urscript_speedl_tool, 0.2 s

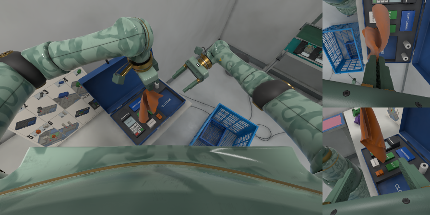R 88 478 373, -77 46 -44, -50 0 86, 80. L -46 397 291, 9 99 5, -51 0 86, 3. Base. Head 0 63. Camera 741, 0 89 45, 100 0 0

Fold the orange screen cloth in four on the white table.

speedl(in_tool([0.000, 0.000, 0.000, 0.00, 0.00, 0.00]), a=5) # right
rq_move(69) # right
speedl(in_tool([-0.005, -0.007, -0.008, -0.02, 0.55, 0.00]), a=5) # left
rq_move(242) # left
set_base([0.000, 0.000, 0.00])
set_head([0.00, 0.00])
